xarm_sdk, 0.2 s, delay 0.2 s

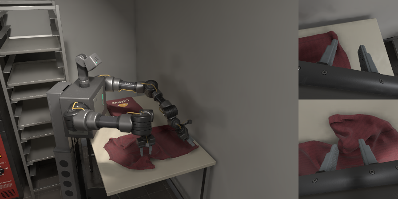R 441 -100 99, 0 6 -100, -91 -42 -3, 45. L 753 66 85, 66 1 -75, 3 -100 1, 46. Base. Camera 552 -1363 1079, -7 90 -43, 100 8 1
right.set_servo_cartesian([441.5, -100.3, 98.8, -178.6, 3.4, -65.3])
right.set_gripper_position(348)
left.set_servo_cartesian([753.3, 66.1, 85.4, 179.1, -41.6, 2.5])
left.set_gripper_position(355)
base.move(0.0, 0.0, 0.0)

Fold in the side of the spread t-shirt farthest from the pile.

right.set_servo_cartesian([474.9, -102.0, 47.4, -180.1, 0.3, -63.6])
left.set_servo_cartesian([774.1, 85.7, 41.4, 179.9, -42.0, 2.4])
